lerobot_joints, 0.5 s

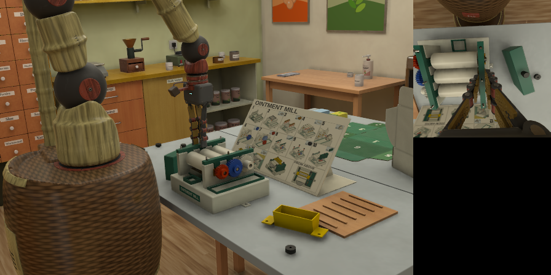R joints -8 -12 43 118 0 31 2, 385 50 858, 0 0 -100, -9 100 0, 13. Torso joints 147. Base. Camera -219 -1152 1254, 44 85 -28, 88 -47 -6
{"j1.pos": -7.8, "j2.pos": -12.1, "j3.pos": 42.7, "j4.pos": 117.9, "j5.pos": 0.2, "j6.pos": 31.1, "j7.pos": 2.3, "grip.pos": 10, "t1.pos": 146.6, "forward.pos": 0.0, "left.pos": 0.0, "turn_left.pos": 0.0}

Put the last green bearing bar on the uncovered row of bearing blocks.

{"j1.pos": -7.9, "j2.pos": -11.6, "j3.pos": 42.7, "j4.pos": 117.5, "j5.pos": 0.1, "j6.pos": 31.3, "j7.pos": 2.4, "grip.pos": 0, "t1.pos": 146.6, "forward.pos": 0.1, "left.pos": 0.0, "turn_left.pos": 0.0}
